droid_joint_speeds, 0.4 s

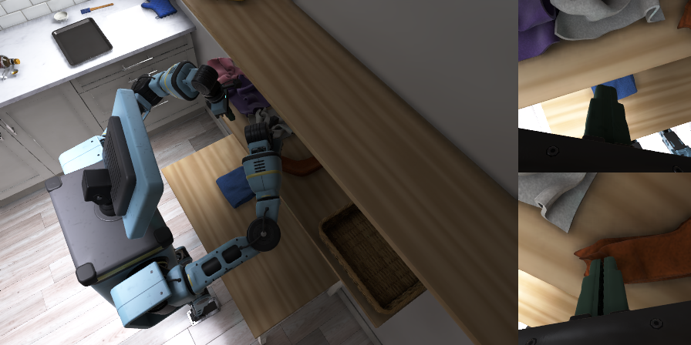R joints 105 9 -76 75 78 -92 22, 548 6 1199, 33 11 -94, 64 -75 14, 2. L joints 103 40 -63 97 88 -102 28, 491 192 1256, 30 -16 -94, -49 -87 -1, 0. Torso joints 516. Base. Camera 158 -553 2236, 26 43 -87, 85 -53 -1

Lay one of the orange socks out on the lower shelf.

[0.01, 0.00, 0.01, -0.01, 0.00, -0.01, -0.03, 0.98, 0.00, 0.00, 0.00, 0.00, 0.00, 0.00, 0.00, 1.00, 0.000, 0.000, 0.000, 0.000]
